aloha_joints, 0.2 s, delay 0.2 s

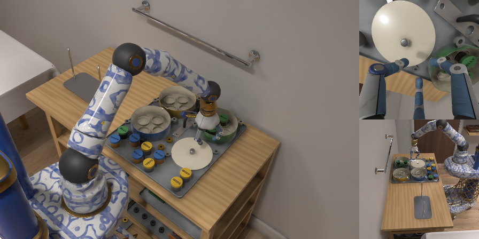R joints -10 42 -36 97 34 47 -40, 554 -129 84, 8 0 -100, 100 0 8, 52, tips 0 -33 146, 29 17 147, -30 17 146. Torso joints 463. Base. Camera -269 -582 1121, 57 41 -71, 62 -78 5
[-0.181, 0.737, -0.623, 1.687, 0.588, 0.829, -0.697, 0.36, 0.000, -0.033, 0.146, 0.029, 0.017, 0.147, -0.030, 0.017, 0.146, 0.463, 0.000, 0.000, 0.000]

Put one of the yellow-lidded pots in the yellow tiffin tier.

[-0.186, 0.544, -0.675, 2.078, 0.566, 0.668, -0.856, 0.36, 0.000, -0.033, 0.146, 0.029, 0.017, 0.147, -0.030, 0.017, 0.146, 0.463, 0.000, 0.000, 0.000]
